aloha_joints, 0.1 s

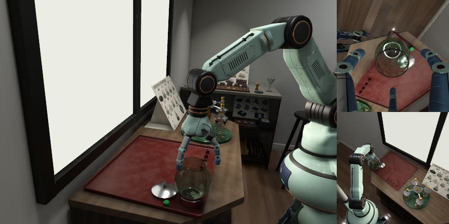R joints -37 33 86 -3 57 34, 450 333 177, 0 1 -100, 100 8 0, 135, tips 0 -76 147, 65 38 147, -65 38 147. Torso joints 315. Base. Camera 352 1048 562, 25 -92 -31, -96 -27 4
[-0.638, 0.574, 1.495, -0.052, 1.002, 0.589, 0.95, 0.000, -0.076, 0.147, 0.065, 0.038, 0.147, -0.065, 0.038, 0.147, 0.315, 0.000, 0.000, 0.000]

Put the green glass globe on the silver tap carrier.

[-0.638, 0.603, 1.515, -0.045, 0.959, 0.587, 0.95, 0.000, -0.076, 0.147, 0.065, 0.038, 0.147, -0.065, 0.038, 0.147, 0.315, 0.000, 0.000, 0.000]
